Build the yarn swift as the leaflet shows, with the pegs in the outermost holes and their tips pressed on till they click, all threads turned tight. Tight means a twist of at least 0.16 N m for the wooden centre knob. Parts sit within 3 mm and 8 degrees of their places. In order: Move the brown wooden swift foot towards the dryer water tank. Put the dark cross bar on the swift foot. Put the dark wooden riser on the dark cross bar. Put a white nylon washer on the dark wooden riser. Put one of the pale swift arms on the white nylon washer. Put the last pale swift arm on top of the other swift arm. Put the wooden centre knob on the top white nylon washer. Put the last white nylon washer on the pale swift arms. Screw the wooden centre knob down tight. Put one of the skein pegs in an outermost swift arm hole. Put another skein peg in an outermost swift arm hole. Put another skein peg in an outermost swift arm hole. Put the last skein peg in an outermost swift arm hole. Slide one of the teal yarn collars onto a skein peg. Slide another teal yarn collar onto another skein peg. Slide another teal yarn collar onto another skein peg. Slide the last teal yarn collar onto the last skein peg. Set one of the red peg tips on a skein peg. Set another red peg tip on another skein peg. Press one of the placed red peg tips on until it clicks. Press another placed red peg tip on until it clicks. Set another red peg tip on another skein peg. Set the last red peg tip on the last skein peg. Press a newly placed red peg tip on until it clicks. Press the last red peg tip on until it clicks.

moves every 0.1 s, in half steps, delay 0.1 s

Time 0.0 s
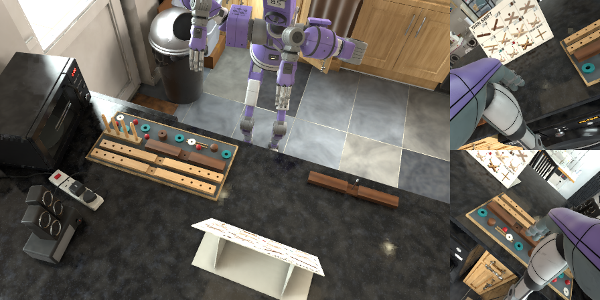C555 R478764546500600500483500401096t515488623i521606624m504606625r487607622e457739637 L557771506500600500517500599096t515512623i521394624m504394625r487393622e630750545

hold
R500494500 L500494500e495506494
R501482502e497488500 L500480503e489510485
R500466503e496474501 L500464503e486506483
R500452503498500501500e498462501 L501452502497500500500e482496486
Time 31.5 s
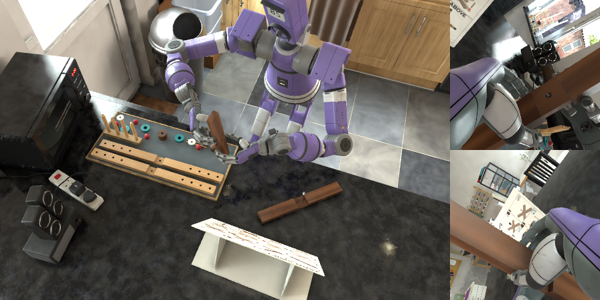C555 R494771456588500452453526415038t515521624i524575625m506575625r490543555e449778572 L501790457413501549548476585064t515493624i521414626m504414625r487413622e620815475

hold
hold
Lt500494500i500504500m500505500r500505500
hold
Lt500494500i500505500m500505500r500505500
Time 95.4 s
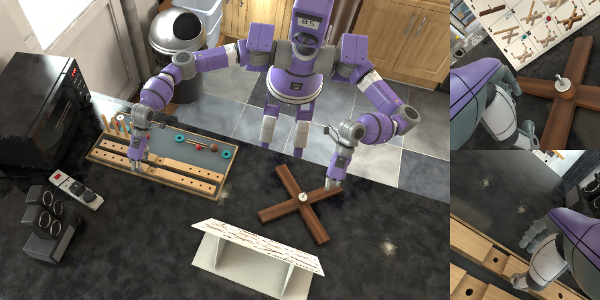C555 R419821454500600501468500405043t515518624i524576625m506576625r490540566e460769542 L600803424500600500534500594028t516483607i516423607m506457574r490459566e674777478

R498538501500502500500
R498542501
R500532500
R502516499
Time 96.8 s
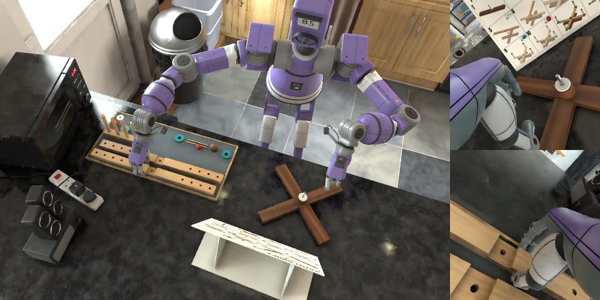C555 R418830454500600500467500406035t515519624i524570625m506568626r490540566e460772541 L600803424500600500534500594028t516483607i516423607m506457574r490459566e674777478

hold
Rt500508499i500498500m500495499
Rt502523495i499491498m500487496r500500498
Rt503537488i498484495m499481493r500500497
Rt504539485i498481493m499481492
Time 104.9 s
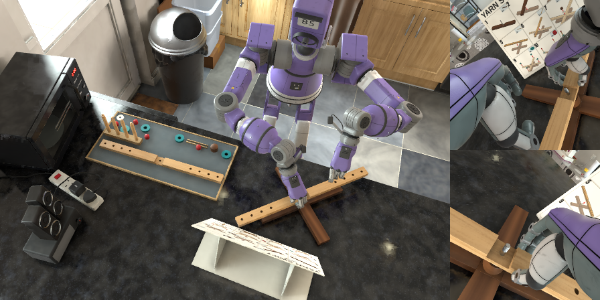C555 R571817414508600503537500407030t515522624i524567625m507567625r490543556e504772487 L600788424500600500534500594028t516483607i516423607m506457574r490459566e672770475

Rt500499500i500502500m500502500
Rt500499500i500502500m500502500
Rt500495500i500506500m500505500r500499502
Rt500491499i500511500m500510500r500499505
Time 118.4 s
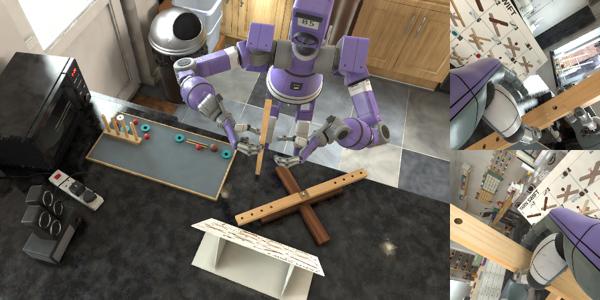C555 R532751434598500482483526405029t513524624i523568625m505569625r490543555e463769532 L550767436402506517515473595054t515488624i521419625m504419625r488418622e656802478

hold
L498500501
L491502501500500503500
L478504501498500504500
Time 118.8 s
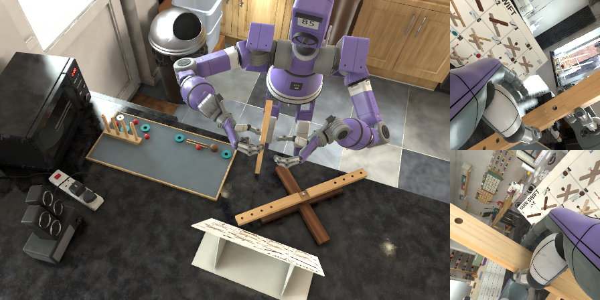C555 R532752434598500482483526405029t513524624i523568625m505569625r490543555e463769532 L549767436402506517515473595054t515488624i521419625m504419625r488418622e656802478

L462508503496498505500
L454508504496498508500
L455506506497500507500
R500498500 L464504504498500504500
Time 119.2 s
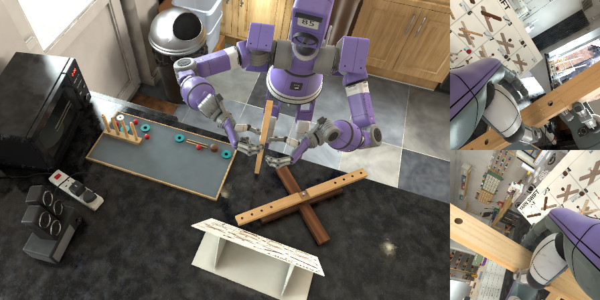C555 R532752434598500482483526405029t513524624i523568625m505569625r490543555e463769532 L541768437401501517516476596054t515488624i521419625m504419625r488418622e649805478

L475502503
L487500502
L494500502
hold
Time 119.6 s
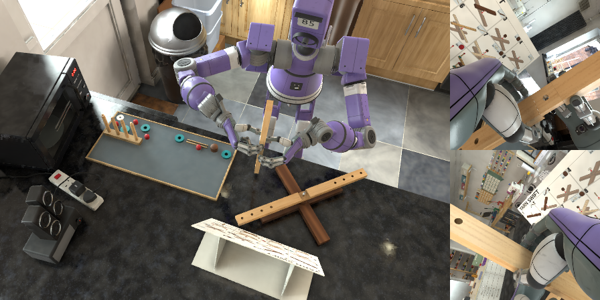C555 R532751434598500482483526405029t513524624i523568625m505569625r490543555e463769532 L536768437401500516516477596054t515488624i521419625m504419625r488418622e643807478

hold
Lt500497500i500503500m500503500r500503500
Lt500495500i500505500m500505500r500505500
Lt500495500i500505500m500505500r500505500
Lt500495500i500505500m500505500r500505500
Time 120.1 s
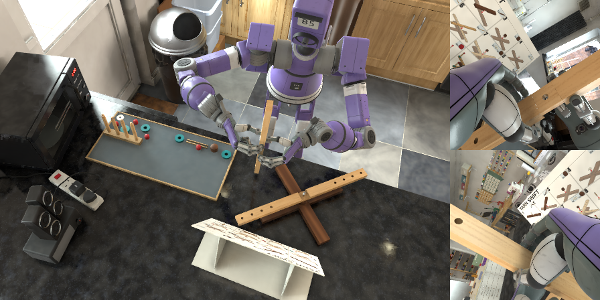C555 R532751434598500482483526405029t513524624i523568625m505569625r490543555e463769532 L536768437401500516516477596050t515486624i521421625m504421625r488420622e643807478

Lt500496500i500505500m500505500r500505500
Lt500496500i500505500m500505500r500506500
Lt500496500i500505500m500505500r500506500
Lt500496500i500505500m500505500r500506500
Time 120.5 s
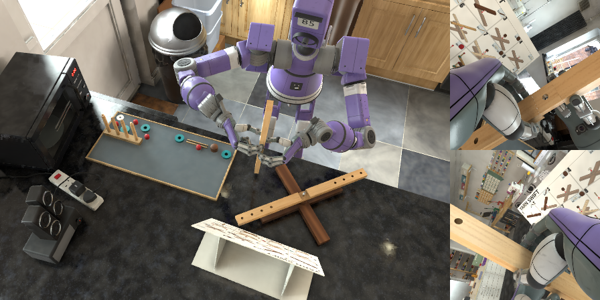C555 R532751434598500482483526405029t513524624i523568625m505569625r490543555e463769532 L536768437401500516516477596038t515481624i521428625m504427625r488427622e643807478

Lt500496500i500505500m500505500r500506500
Lt499500500i500501500m500501500r500505500
Lt501484496i500507498m500503498r500503499
Lt502469490i499515495m500507497r500505498
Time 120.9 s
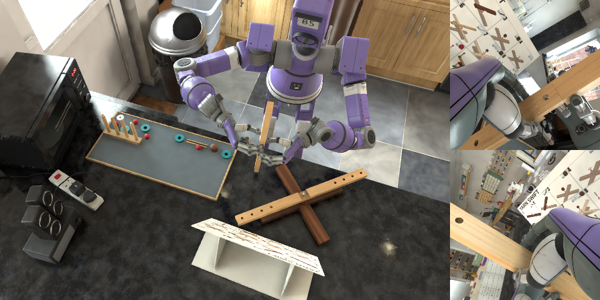C555 R532751434598500482483526405029t514524624i523568625m505569625r490543555e463769532 L536768437401500516516477596033t515480625i521431626m504431626r488432622e643807478

Lt504459483i499521492m500511496r500507498
Lt504461484r500507498
Lt504460484i500522492m500512496
hold
hold
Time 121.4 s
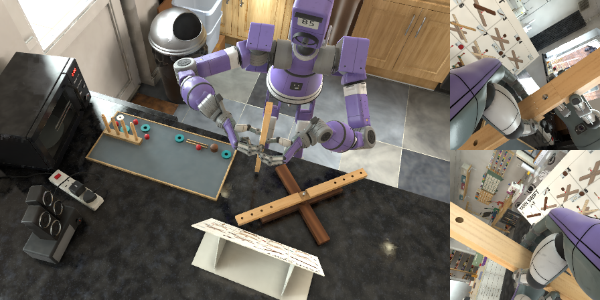C555 R532751434598500482483526405029t514524624i523569625m505569625r490543555e463769532 L536768437401500517516477596030t515477624i521432625m504432625r487432622e643807478

Rt505530490i499484495m500485494 Lm501511496
Rt502511498i500494499m500494499
Rt500499500i500501500m500501500
Rt500499500m500501500
Rt500499500i500502500m500502500
Rt500498500i500502500m500502500
Rt500494500i500505500m500505500r500499502
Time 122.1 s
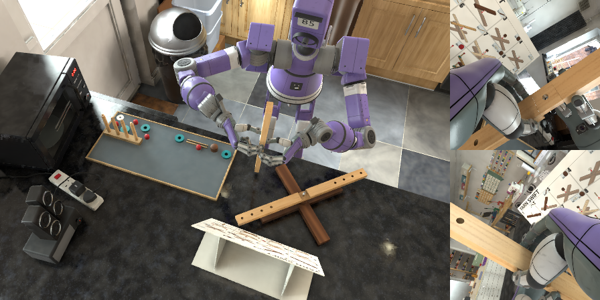C555 R532751434598500482483526405035t514522624i523572626m505572626r490543555e463769532 L536769437401500516516477596030t516477624i521432625m504432625r487432622e643807478

Rt501490499i500512499m500511499r500499505
Rt501491500m501510500r500498508
Rt501495500i501505500m501505500r500498507
Rr500499505
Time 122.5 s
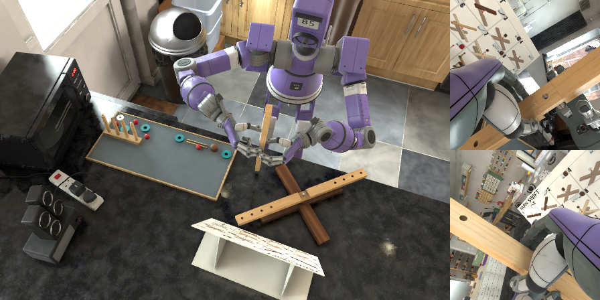C555 R532751434598500482483526405055t514513624i523583625m506582625r490541562e463769532 L536769437401500516516477596030t516477624i521432625m504432625r487433622e643807478

hold
Rr500500502
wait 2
R491500501 L507496503498502497500
R478500504 L514494505493506493500
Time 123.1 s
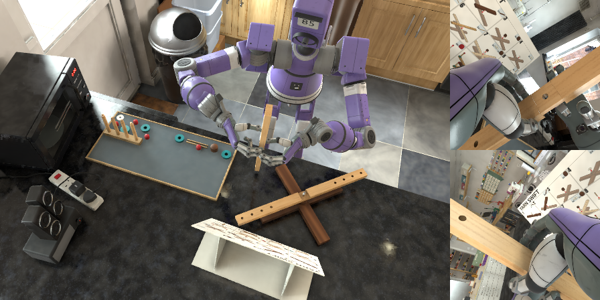C555 R532751434598500482483526405055t515512624i524582626m506582626r490540566e463769532 L536768437401500516516477596030t516477624i521432625m504432625r487433622e643807478

R461502508498498501500 L523492511486512488500e539466489
R451506511499498506500 L531488515481516484500e549454486
R457514509501496514500 L534484517479518481500t502460483
R470524507499494523500 L536486519478518479500
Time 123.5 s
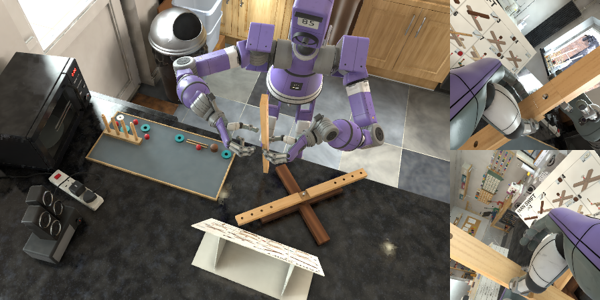C555 R525752435598502483483525405055t515512624i524582626m506582626r490540566e462769536 L541767439403511524522484596030t516477624i521432625m504432625r487433622e651801476

R485530503498494531500 L537484517478520479500
R500534500499492536500 L537486517479520478500
R507536500499492536500 L537484517478520479500
R507538500500492537500 L537484517478520479500
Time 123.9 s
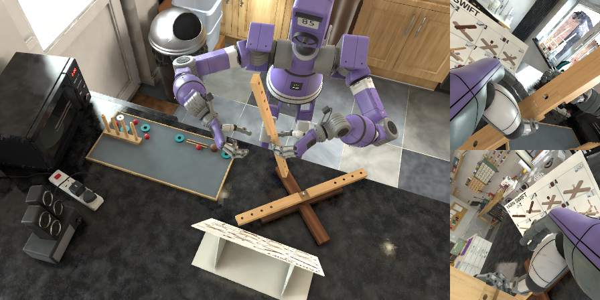C555 R521759436597523488483521404055t515512624i524582626m506582626r490540566e462769535 L549765444411531534534495594029t516477624i521432625m504432625r487433622e659791474

R506536501498492538500 L536484519478520479500
R506534501498492538500 L534484520478520479500
R508538501500492537500 L536486519478520479500
R510538500499492536500 L533488515480518480500
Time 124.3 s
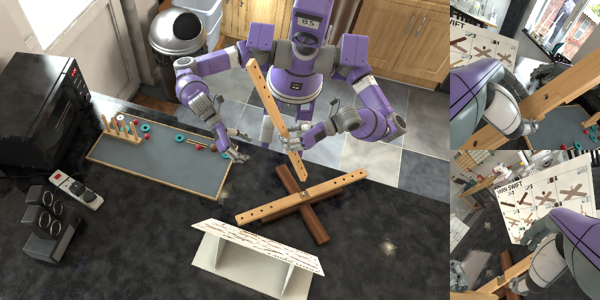C555 R522769436587549493484515402055t515512624i524582626m506582626r490540566e463767532 L557763449423551539548505588029t516477624i521432625m504432625r487433622e664783474

R508538501498492538500 L532498504480518480500
R507536500498492538500e505486484 L528512487478520479500
R510540500500492537500 L525530470478520479500
R510538500500492537500 L522544455478520479500
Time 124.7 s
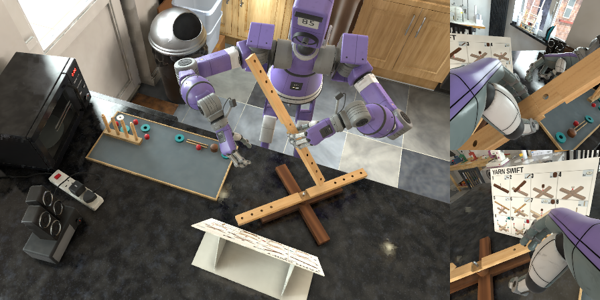C555 R523778437570572497486509401055t515512624i524582626m506582626r490540566e464765528 L565763449438568539561510579029t516477624i521432625m504432625r487433622e666778473

R507538500498492538500 L520550446478520479500
R508538501497492537500 L519552444478518479500
R510540503499492536500 L521554443478518479500
R511542502500492537500 L521552443478520479500
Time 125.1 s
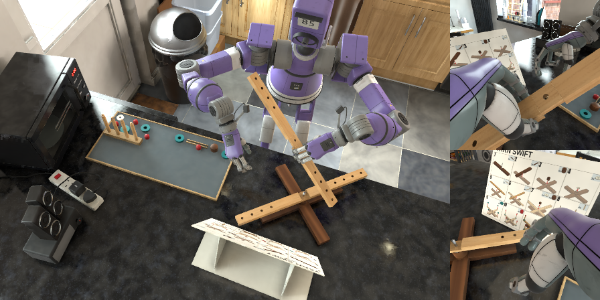C555 R524787437547588499490504401055t515512624i524582626m506582626r490540566e466764524 L570775438456583534574511567030t516477624i521432625m504432625r487433622e663778472

R510540500500492537500 L519550444478518479500
R511540502499492536500 L517552446478518479500t501460484m500511497r501507498
R510538503499492536500 L520554446478518479500
R508536501499492533500e514494478 L520552446478518479500
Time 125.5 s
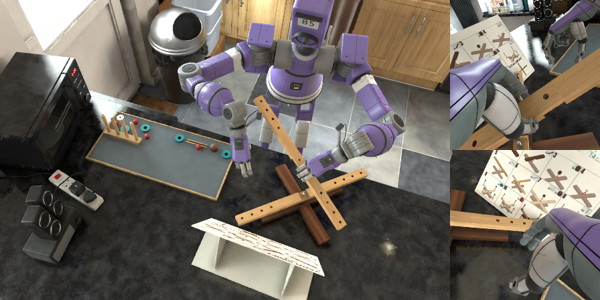C555 R525797437521598501496502400055t515512624i524582626m506582626r490540566e468764519 L575787425475594524584509553030t516477624i521432625m504432625r487433622e658778469

R507526500499494526500 L519554447478518479500
R506518501499496516500 L518554450479518481500
R503510500500498507500 L515556462484514485500
L510552473487510489500
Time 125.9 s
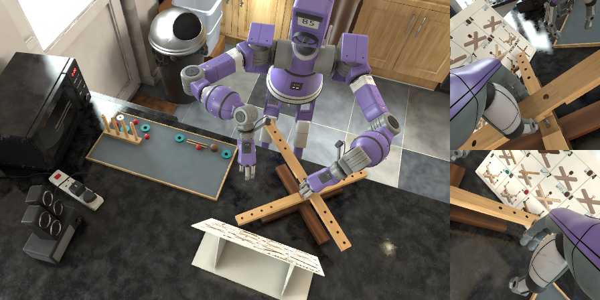C555 R526803437501600500500500400055t515512624i524582626m506582626r490540566e471763515 L580800413492599511592503540030t516477624i521432625m504432625r488433622e652777468

L505538486494504495500
L502524496498502497500e503504500
L500512500e504498499
L500502500
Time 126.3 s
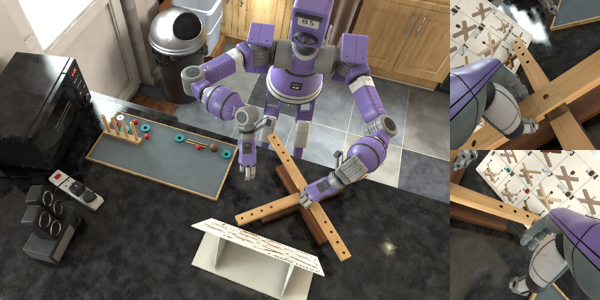C555 R526803437500600500500500400055t515512624i524582626m506582626r490540566e471764514 L582809409499600505594499535030t516477624i521432625m504432625r488433622e651779468

hold
hold
hold
L500502500498500501500
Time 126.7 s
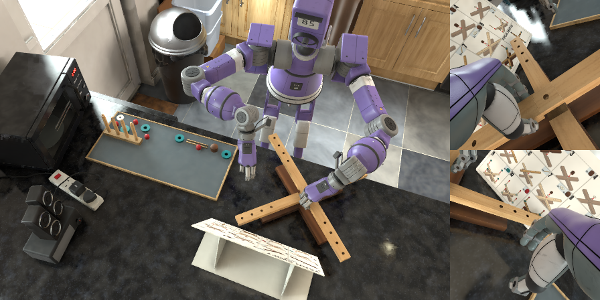C555 R526803437500600500500500400055t515512624i524582626m506582626r490540566e471764514 L582810409499600505594499535030t516477624i521432625m504432625r488433622e651779468

L498506501497502500500
L498506501
L497506500
L500508500500500500500
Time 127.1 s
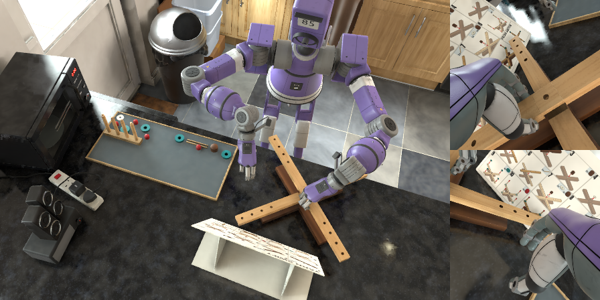C555 R526803437500600501500501400055t515512624i524582626m506582626r490540566e471764514 L582811409499600504594499534030t516477624i521432625m504432625r488433622e651780468

L500508500
L500504500
hold
hold
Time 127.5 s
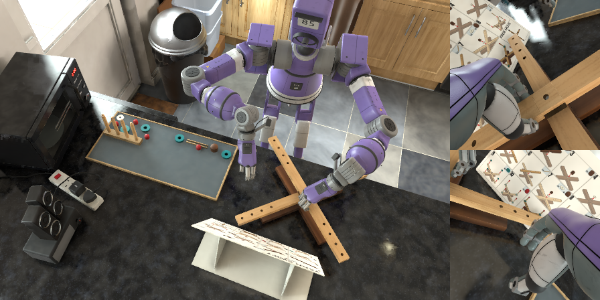C555 R526803437500600501500501400055t515512624i524582626m506582626r490540566e471764514 L582813409499600503594499534030t516477624i521432625m504432625r488433622e651781468

hold
L501500502
hold
L500502500
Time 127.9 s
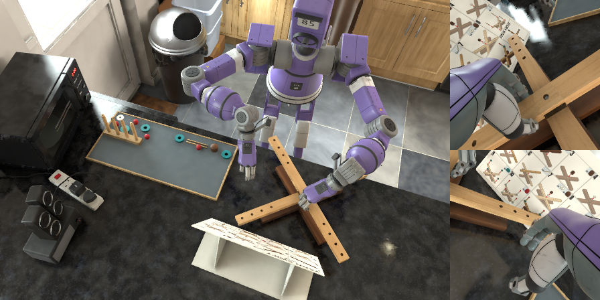C555 R526803437500600500500500400055t515512624i524582626m506582626r490540566e471764514 L582813409499600503594499534030t516477624i521432625m504432625r488433622e652781468

L498502501
L498506501
L500506500
L500508500
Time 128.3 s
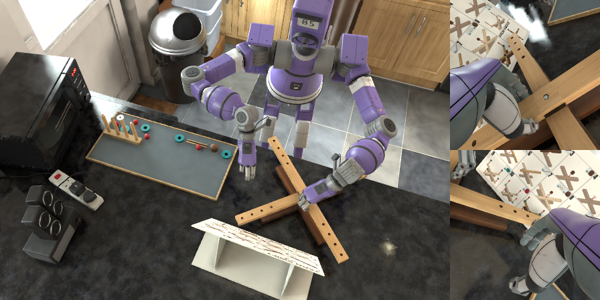C555 R526803437500600500500500400055t515512624i524582626m506582626r490540566e471764514 L582814409499600503594500534030t516477624i521432625m504432625r488433622e652781468

L500510500
L500514500
L500498500t500460483i499522493m501511496r501506498
hold
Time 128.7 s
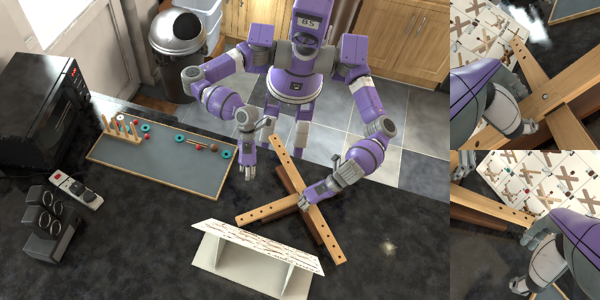C555 R526803437500600500500500400055t515512624i524582626m506582626r490540566e471764514 L582815409499600503594500534029t515477624i521433625m504432625r488433622e651782468

L500496500
hold
hold
hold
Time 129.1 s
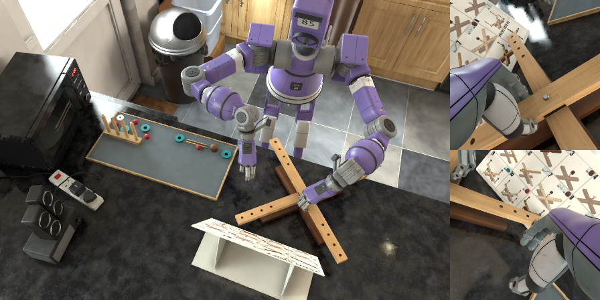C555 R526803437500600501500501400055t515512624i524582626m506582626r490540566e471764514 L582814409499600503594500534030t514477624i521432625m504432625r488432622e651782468

hold
hold
hold
hold
L500500500502498503500
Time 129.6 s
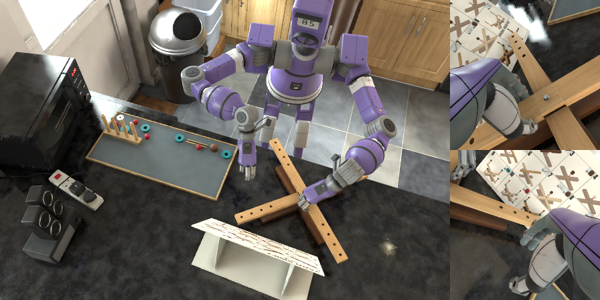C555 R526803437500600500500500400055t515512624i524582626m506582626r490540566e471764514 L582814409499600503594499534030t514477624i521432625m504432625r488432622e651782468

Lt503460483r501506498
L501500502502498503500
L501500502502498503500
L500502500
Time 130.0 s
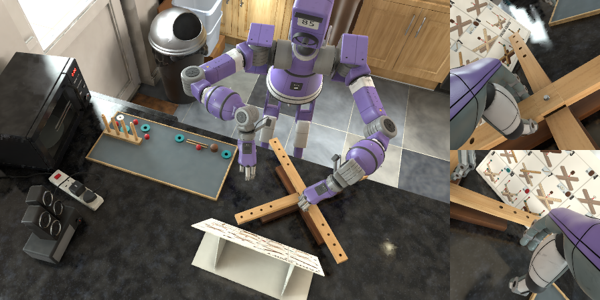C555 R526803437500600500500500400055t515512624i524582626m506582626r490540566e471764514 L582814409497600504594501535030t514477624i521432625m504432625r489432621e652782468

L500502500r500505499
L500504500
L500506500
L500508500
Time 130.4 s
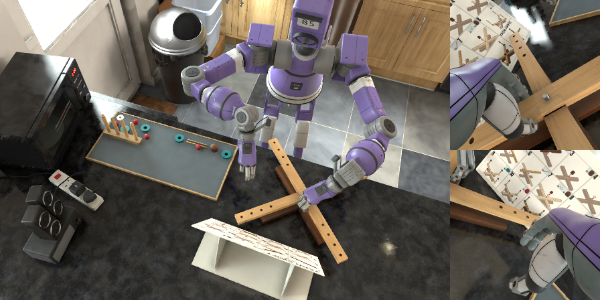C555 R526803437500600500500500400055t515512624i524582626m506582626r490540566e471764514 L582815409497600505593501536030t515477624i521432625m504432625r488432621e652783469

L500508500
L500508500
L500506500
L500504500
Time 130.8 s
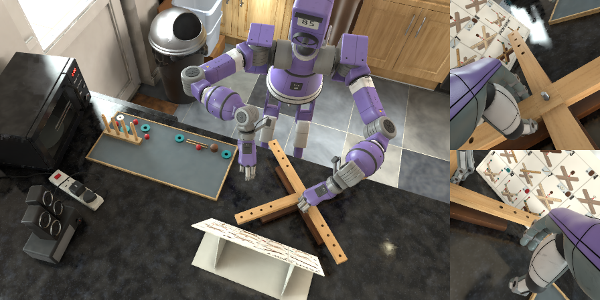C555 R526803437500600501500501400055t515512624i524582626m506582626r490540566e471764514 L582817409497600505593501536030t515477624i521432625m504432625r488432622e652784469

L500502500
hold
hold
R467500506 Lt503464487i499520493m501510496
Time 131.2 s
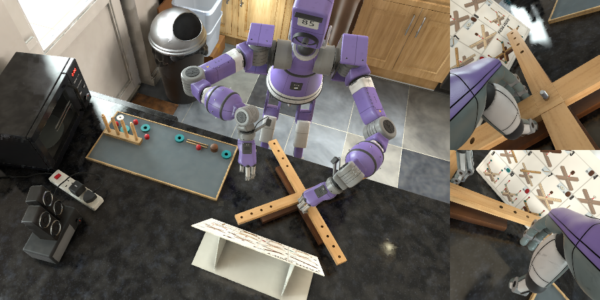C555 R526803437500600500500500400055t515512624i524582626m506582626r490540566e471764514 L582818409497600505593501536030t515477624i521432625m504432625r488432622e652784469

R433500514 L500500503t501483496i499509498m500505499r500502499
R420500516 L498500501t499500500i500499500m499500500r500499500
R428500513 Lt500501500m500499500
R456500507 Lt500501500i500498500m500498500r500498500
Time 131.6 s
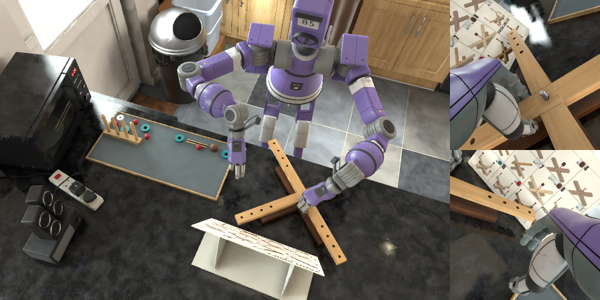C555 R516803439500600500500500400055t515512624i524582626m506582626r490540566e467764522 L582818409497600505593501536031t515478624i521432626m504432625r488432621e652784469

Lt500501500i500498500m500498500r500497500
Lt500503499i500496500m500496500r500496500
Lt500508499i500491500m500491500r500491500
Lt500507500r500492500
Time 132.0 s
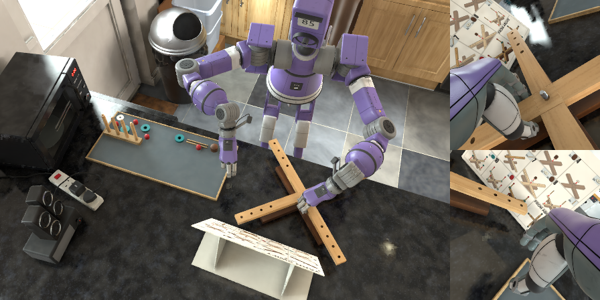C555 R509803440500600500500500400055t515512624i524582626m506582626r490540566e465765526 L582818409497600505593501536037t515481624i521429626m504429625r488428622e652784469

L500494500t500504501
L501466502r499498500
L501436502t501499500
L500422500
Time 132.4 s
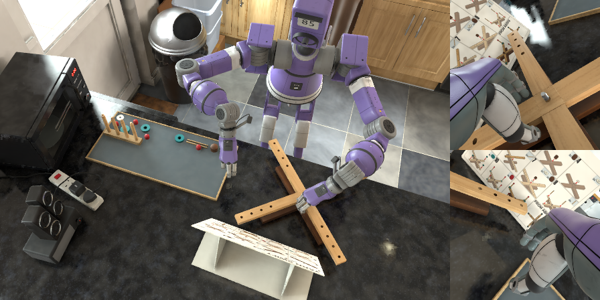C555 R509803440500600501500501400055t515512624i524582626m506582626r490540566e465765526 L582815409497600505593501536051t514487625i521421626m504421626r488420622e652783469

L498428501
L500454500
hold
hold
